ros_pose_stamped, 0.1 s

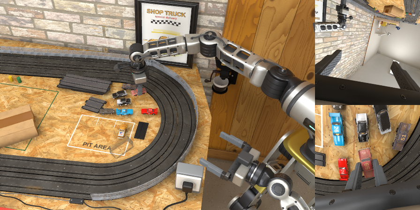R 341 -674 64, 1 0 -100, -31 -95 0, 24. L 383 -153 273, 33 -94 0, 94 33 0, 110. Camera 832 222 1083, -37 -56 -74, -83 55 0
right_pose: {position: {x: 0.3409, y: -0.6742, z: 0.0642}, orientation: {x: 0.987, y: -0.159, z: 0.003, w: 0.002}}
right_gripper: {position: 0.0239}
left_pose: {position: {x: 0.3832, y: -0.1527, z: 0.2728}, orientation: {x: 0.409, y: 0.577, z: -0.408, w: 0.578}}
left_gripper: {position: 0.1100}

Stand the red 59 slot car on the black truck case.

right_pose: {position: {x: 0.3631, y: -0.6322, z: 0.0662}, orientation: {x: 1.000, y: -0.023, z: 0.000, w: 0.001}}
right_gripper: {position: 0.0180}
left_pose: {position: {x: 0.3833, y: -0.1528, z: 0.2727}, orientation: {x: 0.408, y: 0.577, z: -0.408, w: 0.578}}
